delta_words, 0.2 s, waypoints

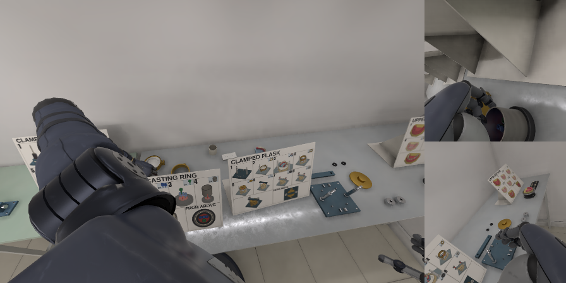R 442 426 40, -27 55 79, 95 2 31, 96, tips 15 -12 123, 21 106 124, 4 106 125, -13 107 122, -28 104 102. L -321 734 389, 19 94 29, -85 1 52, 40, tips 15 -9 124, 15 -84 126, 6 -43 74, -10 -40 66, -21 -39 60. Base. Head 41 49. Camera 787, 0 75 66, 100 0 0

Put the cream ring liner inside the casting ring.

R right 0 L right 2 up 25 away 1 open 1t500501500i500499500m500500500r500500500l500500500 B500500500 E499500
